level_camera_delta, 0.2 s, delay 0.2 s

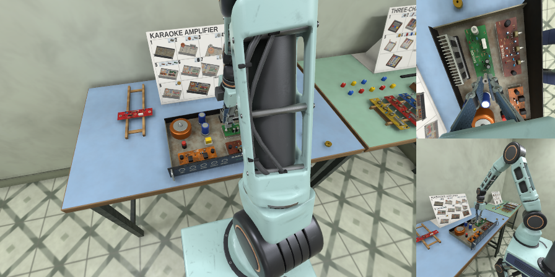R 73 559 488, -1 100 1, 28 1 -96, 14. Base. Camera 644, 0 81 59, 100 0 0

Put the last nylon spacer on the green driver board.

R500510500500500500486
